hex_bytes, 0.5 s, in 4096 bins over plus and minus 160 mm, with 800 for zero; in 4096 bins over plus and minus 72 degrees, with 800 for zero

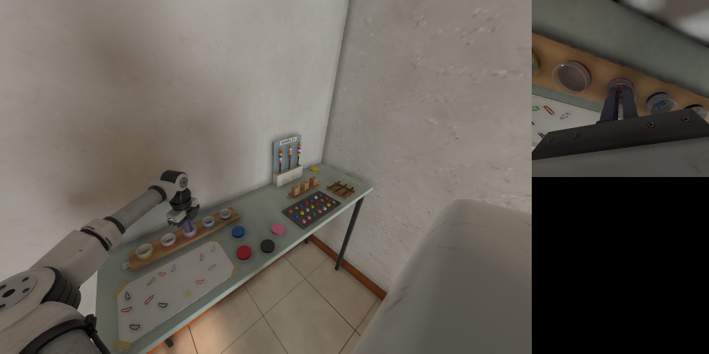R -296 526 487, 0 100 0, 33 0 95, 9. Base. Camera 553, 0 51 86, 100 0 0

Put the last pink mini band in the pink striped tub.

800800800800800800C89800800800
